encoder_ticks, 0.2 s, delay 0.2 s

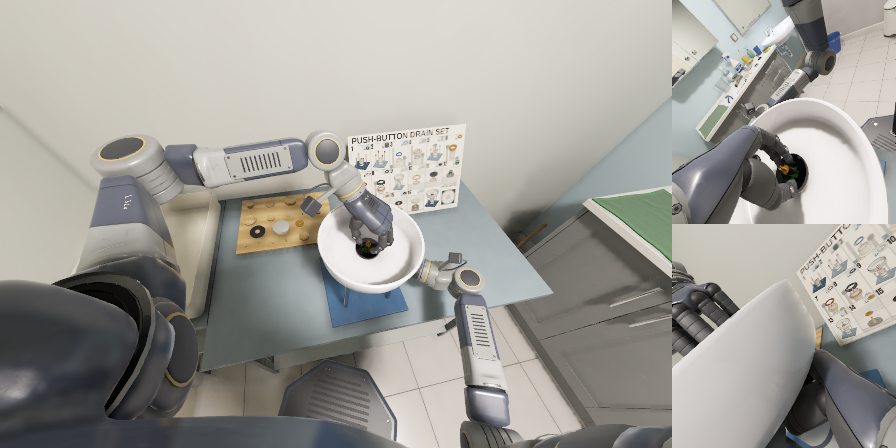R joints 58 10 -63 87 92 -74 -2, 403 5 138, -42 90 -14, 91 42 0, 14, tips 15 28 124, 15 67 125, 7 46 63, -10 43 56, -22 42 51. L joints 34 90 -89 96 116 -64 -47, 402 13 220, 0 0 -100, 23 97 0, 23, tips 14 -27 124, 24 -65 125, 6 -65 125, -10 -41 65, -22 -40 59. Torso joints 623. Base. Head 13 52. Camera 106 18 657, 60 14 -79, 23 -97 0
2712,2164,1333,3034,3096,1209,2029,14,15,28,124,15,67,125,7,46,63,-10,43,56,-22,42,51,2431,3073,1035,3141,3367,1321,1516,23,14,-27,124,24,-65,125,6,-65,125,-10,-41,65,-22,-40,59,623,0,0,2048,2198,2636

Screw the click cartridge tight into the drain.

2711,2164,1333,3029,3097,1210,2024,0,18,63,109,22,31,108,7,45,63,-10,43,56,-21,42,51,2482,3219,927,3318,3141,1586,2104,22,15,-28,124,24,-65,125,6,-65,126,-10,-40,65,-21,-40,60,625,0,0,2048,2198,2635
